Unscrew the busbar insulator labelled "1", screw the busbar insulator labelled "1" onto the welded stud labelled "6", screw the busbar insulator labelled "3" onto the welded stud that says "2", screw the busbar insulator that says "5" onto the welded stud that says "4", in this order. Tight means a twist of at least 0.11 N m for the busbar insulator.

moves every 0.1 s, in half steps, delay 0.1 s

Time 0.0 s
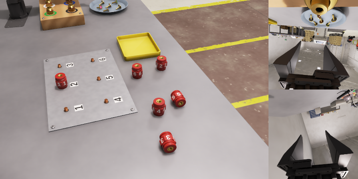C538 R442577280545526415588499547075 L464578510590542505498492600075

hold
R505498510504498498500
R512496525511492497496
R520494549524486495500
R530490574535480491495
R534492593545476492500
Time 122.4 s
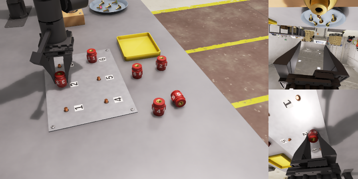C538 R454603386494600499400494496027 L464578510590542505498492600075

R503502506494630500500
R502502507494630500500
R502502507494628500500
R500500506494628500500
R497500506496630499500
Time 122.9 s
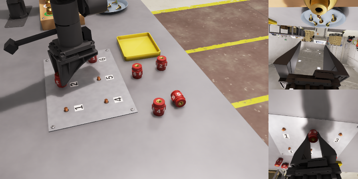C538 R454602387494600500452497588027 L464578510590542505498492600075

R499500504496630499500
R500500506496630499500
R500500506497628500500
R500502506497628500500
R500502506496630499500
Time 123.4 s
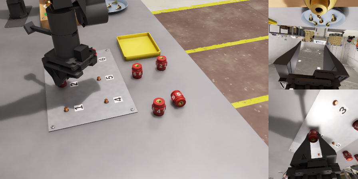C538 R453602387494600501556503583027 L464578510590542505498492600075

R500502506494628500500
R500502506497616500500
R500502506497600500500
R502502504499562499500
R502500504501526499516
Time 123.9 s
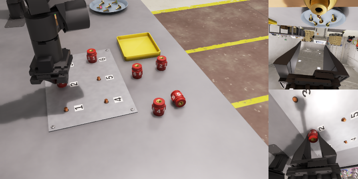C538 R453603387494600500600506501027 L464578510590542505498492600075

hold
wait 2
R502500504501496499500
R504500504504464498500
R507498504506426497500
R510496504507396498500
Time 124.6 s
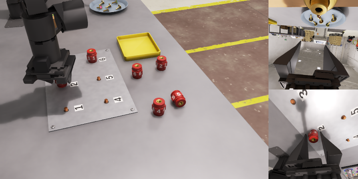C538 R453603387494600501600506504043 L464578510590542505498492600075

R510496504508380497500
R509498502508374497500
R506498500508372497500
R504498501507372498500
R503500503507370498500
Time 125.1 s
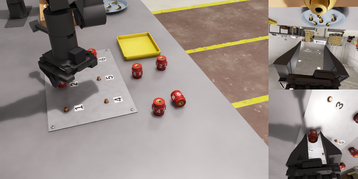C538 R453602387494600501551502586043 L464578510590542505498492600075

R503502503507370498500
R504502501507370498500
R504502501506372500500
R504502501506372500500
R503500503507372498500
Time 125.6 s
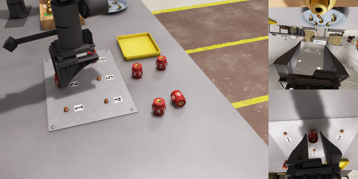C538 R453603387494600500446497584043 L464578510590542505498492600075

R501500501507372498500
R499500499507370498500
R499500499506372500500
R500500500507372498500
R499502501507376498500
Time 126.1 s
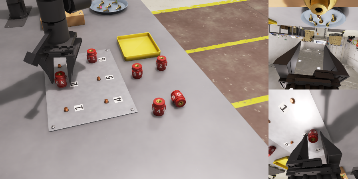C538 R454603387494600500401494489043 L464578510590542505498492600075

R497502500506384500500
R496502502504400501500
R497500500503438500500
R496500499501474499480
R496500499500494500500
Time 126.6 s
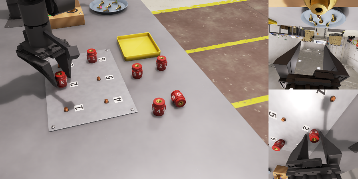C538 R454603387495600500445497417043 L464578510590542505498492600075

hold
R501500501
hold
R500500503501498499495
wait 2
R504500504499536499500
R506500505496576499500
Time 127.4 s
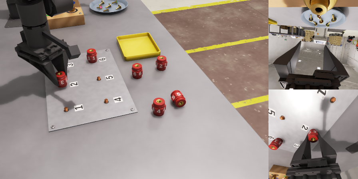C538 R453603387494600499445496417027 L464578510590542505498492600075

R507500504496608499500
R506500503494622497500
R504500504493626499500
R502500504494628500500
R500500503494628500500
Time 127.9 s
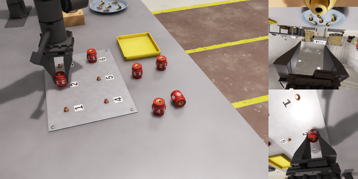C538 R454603387494600499400494497027 L464578510590542505498492600075

R502500504494630500500
R500500506494630500500
R499500504494630500500
R496498504494630500500
R494498503496630502500
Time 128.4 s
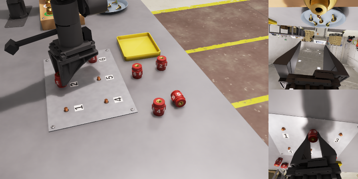C538 R454603387495600500451498587027 L464578510590542505498492600075

R494498503497630500500
R495498506497630500500
R495498506496630502500
R495498506496630502500
R496498507497628500500
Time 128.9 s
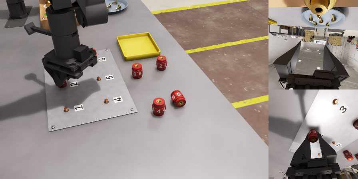C538 R454603387495600500557503582027 L464578510590542505498492600075

R496500507497626500500
R496500507499616501500
R496500507499598501500
R498500509500562500500
R499500507503526500516
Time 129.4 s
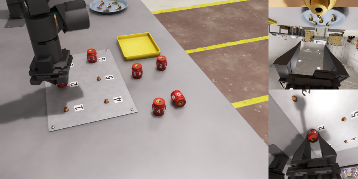C538 R453603387495600500600505501027 L464578510590542505498492600075

hold
hold
hold
R499498504503494500500
R502498504504464498500
R506496505507426498500
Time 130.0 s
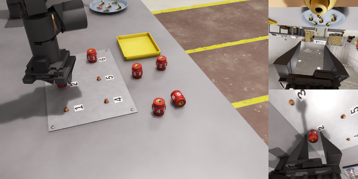C538 R453603387494600501600506497043 L464578510590542505498492600075

R509496505507396498500
R510496504508380497500
R509498502508374497500
R507500501508372497500
R506500503508370497500
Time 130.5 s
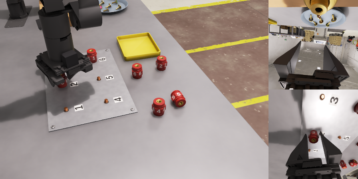C538 R453602387494600501568504573043 L464578510590542505498492600075

R506500503507372498500
R507500504507370498500
R506502503507372498500
R504502501507372498500
R504502501507372498500
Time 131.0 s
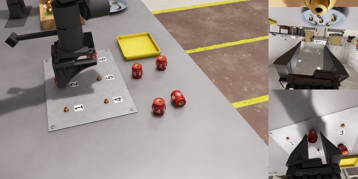C538 R453603387494600500465497594043 L464578510590542505498492600075

R504502501507370498500
R501500501507372498500
R499500499507372498500
R500500500507372498500
R500502500507370498500
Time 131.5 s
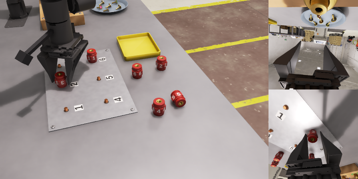C538 R453603387494600500401494512043 L464578510590542505498492600075

R500502503507372498500
R497502503506384500500
R497500503506400500500
R497500500503440500500
R496500499500474500480
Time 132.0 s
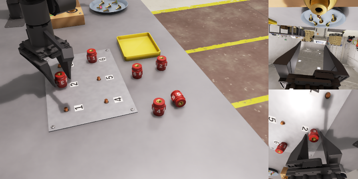C538 R454604387495600500438497421043 L464578510590542505498492600075

R496500496500494500500
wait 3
R500500503501500499495
hold
hold
R503500503500538500500
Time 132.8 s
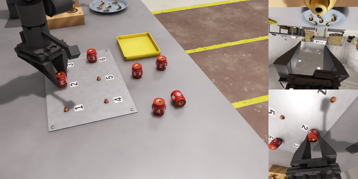C538 R453604387494600499447496415027 L464578510590542505498492600075

R506498503497578500500
R506498503494608500500
R506498503493622499500
R504498501493630499500
R501498501494630500500
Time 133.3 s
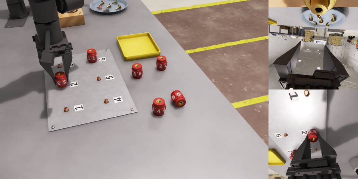C538 R454603387494600499403494475027 L464578510590542505498492600075

R501498501494628500500
R499498501494628500500
R499500501493628502500
R497500503494630503500
R494498503494630503500
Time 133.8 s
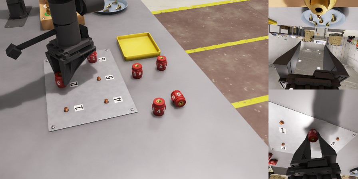C538 R454603387495600500434497575027 L464578510590542505498492600075

R492498503494630503500
R492498503496632502500
R492496503499628501500
R493496505497628503500
R493496505497630503500
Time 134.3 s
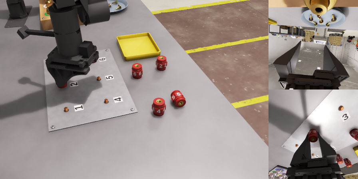C538 R454603387496600500537501593027 L464578510590542505498492600075

R493498507497628503500
R495498509499628501500
R495498509499616501500
R495498509499600501500
R496496507501560501500
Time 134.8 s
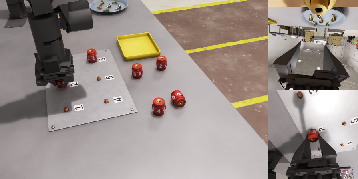C538 R453603387495600500599505514027 L464578510590542505498492600075

R498496509503524500516
R498496509
hold
hold
R499496504504496498500
R503496506507464498500
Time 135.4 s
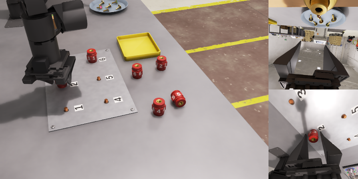C538 R453603387494600500600506496043 L464578510590542505498492600075

R506496505507428498500
R509498502507398498500
R509498502508380497500
R507498501508372497500
R507498501508370497500
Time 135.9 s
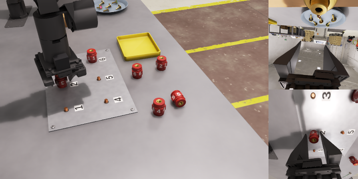C538 R453603387494600501583504556043 L464578510590542505498492600075

R506500503507372498500
R504502504507370498500
R504502504507370498500
R506502503507370498500
R506502503507370498500
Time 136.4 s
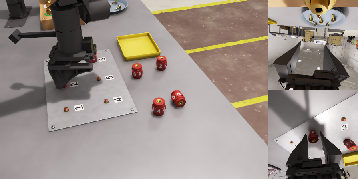C538 R453603387494600501487499599043 L464578510590542505498492600075

R504502501507372498500
R504500501507374498500
R501500501507374498500
R499500501507372498500
R499500501507370498500
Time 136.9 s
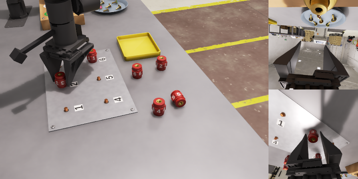C538 R454603387494600500406495534043 L464578510590542505498492600075

R499500501507372498500
R499502501507374501500
R499502501506384500500
R499500501506402500500
R496500499503438500500
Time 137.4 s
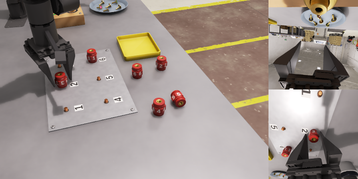C538 R454604387494600500426496433043 L464578510590542505498492600075

R496500499501474501480
R496500499500494500500
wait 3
R500500503501500499495
hold
hold
R503500503501538499500
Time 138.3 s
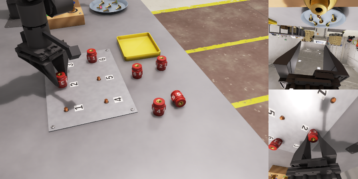C538 R453604387494600499447496415027 L464578510590542505498492600075

R506500503499576499500
R506500503494608500500
R504500501493622499500
R504500501493628499500
R501500501494630500500
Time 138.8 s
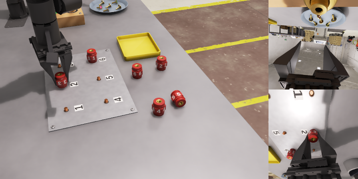C538 R454603387494600500407495464027 L464578510590542505498492600075

R500500503494628500500
R500500503494628500500
R499500504493630502500
R499500504494632503500
R496500504496630502500
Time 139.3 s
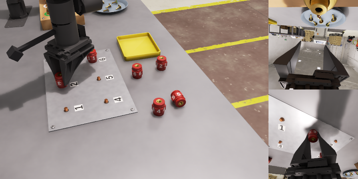C538 R454603387495600500426496567027 L464578510590542505498492600075

R494500503496628502500
R494500503496630502500
R493500505496630502500
R495498506497630503500
R495498506497630503500
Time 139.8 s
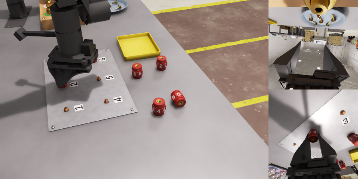C538 R454603387495600500526501597027 L464578510590542505498492600075

R495500506497628500500
R496500507497628500500
R496500507499616501500
R495500506500598503500
R495498506501560501500
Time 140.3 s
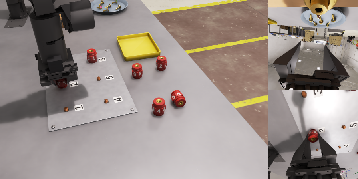C538 R453603387495600500597505522027 L464578510590542505498492600075

R496498507501526501516
hold
hold
hold
R497498503503496500500
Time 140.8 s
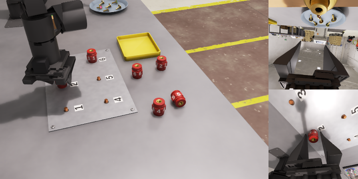C538 R453603387495600501600505496043 L464578510590542505498492600075

R502496504506464500500
R504496504507426498500
R507496504507396498500
R506496503508382497500
R506498503508376497500
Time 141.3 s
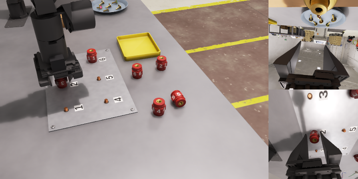C538 R452603388494600501588505548043 L464578510590542505498492600075

R507498501508372497500
R507500504507372498500
R507500504507370498500
R506502503507372498500
R504502501507372498500
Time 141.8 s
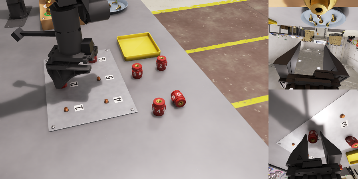C538 R453603387494600501498499600043 L464578510590542505498492600075

R504502501506370500500
R504502501507370498500
R504500501507372498500
R500500500507374498500
R497500497507372498500
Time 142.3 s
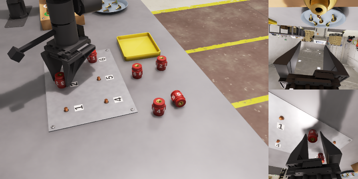C538 R454603387494600500410495543043 L464578510590542505498492600075

R497500497507370498500
R500500500507372498500
R500502503507372498500
R499502501506386500500
R497502500506402500500
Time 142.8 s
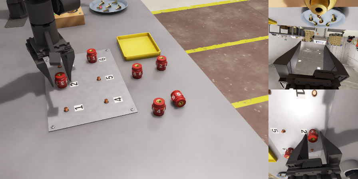C538 R453604387494600500420495440043 L464578510590542505498492600075

R496500499503438500500
R496500499501472499480
R499500499500494500500
hold
hold
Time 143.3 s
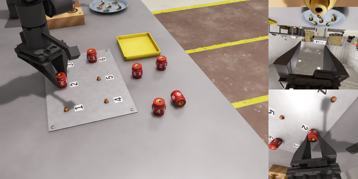C538 R453604387494600500447497415027 L464578510590542505498492600075

hold
R499500499500500500495
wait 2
R503500500499538499500
R504500501496578499500
R506500500493610502500
R504498498493622502500
R503498500493628502500
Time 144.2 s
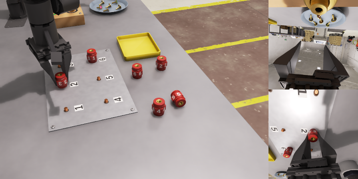C538 R454604387494600500411495455027 L464578510590542505498492600075

R501500499492630500500
R501500499493630502500
R499498499493630502500
R499500499493628502500
R497500500494630503500
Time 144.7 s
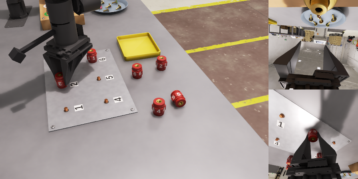C538 R454603387495600500419496558027 L464578510590542505498492600075

R494498500494632503500
R493498499494630503500
R492498500496630502500
R492498503497630503500
R493496505497628503500
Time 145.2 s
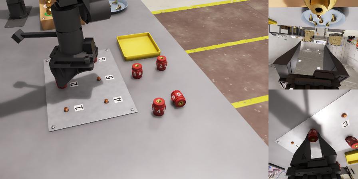C538 R454603387496600500516500599027 L464578510590542505498492600075

R493496505497630503500
R493498507497630503500
R495498509497628503500
R495498509499616501500
R495498509500598500500
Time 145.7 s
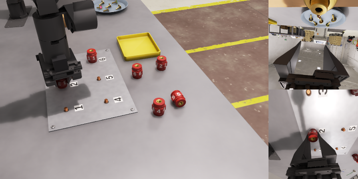C538 R453603387495600499595505532027 L464578510590542505498492600075

R496498507501562501500
R498496509504526501516
hold
hold
R499498504
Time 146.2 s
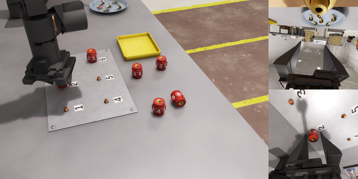C538 R453603387494600501600506496043 L464578510590542505498492600075

R499498504501494499500
R502498504504464498500
R506496505507426498500
R510496507508396497500
R512498505508380497500
R507500501508374497500
